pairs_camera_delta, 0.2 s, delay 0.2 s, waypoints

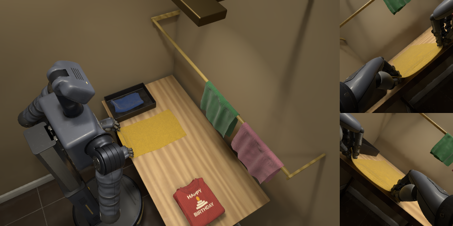R -255 245 1569, 38 18 91, 63 -77 -11, 0, tips 15 40 125, 22 50 125, 3 49 126, -12 47 122, -27 49 109. L -343 111 1661, 52 38 77, -82 49 31, 0, tips 15 -40 125, 22 -51 126, 4 -49 126, -13 -47 122, -28 -49 109. Base. Camera 2248, 4 -59 -81

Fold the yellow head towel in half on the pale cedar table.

R: position x=+29 y=-33 z=-22 rotation rx=-2.2 ry=-1.9 rz=+1.3 thumb thumb_x=+2 thumb_y=+22 thumb_z=-8 index index_x=-2 index_y=-12 index_z=-5 middle middle_x=+1 middle_y=-6 middle_z=-3 ring ring_x=+0 ring_y=+1 ring_z=+0 little little_x=+0 little_y=+0 little_z=+0 | L: position x=+28 y=-33 z=-21 rotation rx=-1.1 ry=-2.7 rz=+2.0 thumb thumb_x=+1 thumb_y=-10 thumb_z=-3 index index_x=-2 index_y=+7 index_z=-2 middle middle_x=+1 middle_y=+4 middle_z=-2 ring ring_x=+0 ring_y=+0 ring_z=+0 little little_x=+0 little_y=+0 little_z=+0 | base forward=+0 left=+0 turn_left=+0.0
